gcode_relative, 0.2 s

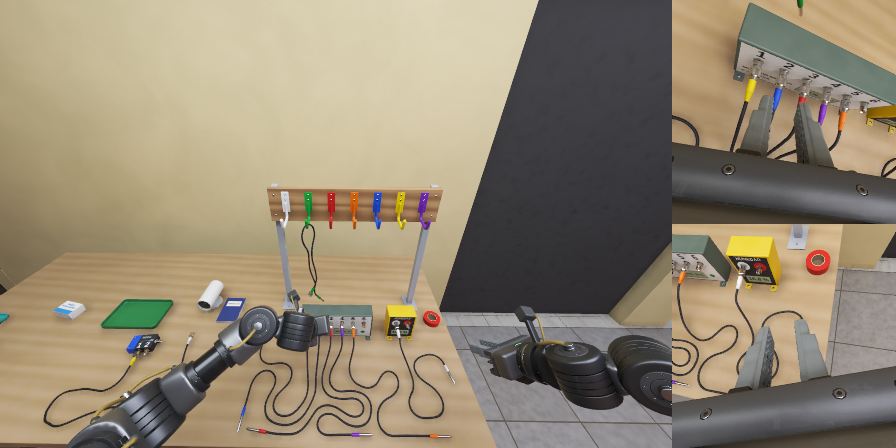R 492 -347 229, 67 23 -71, 33 -94 0, 22. L 606 60 147, 61 -13 -78, 6 -98 20, 22. Base. Head 0 31. Camera 140 -1 787, 85 0 -52, 0 -100 0

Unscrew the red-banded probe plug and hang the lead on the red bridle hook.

T2 G91 G1 X3.2 Y-26.9 Z-12.0 A5.9 B1.1 C-2.7 S21.9
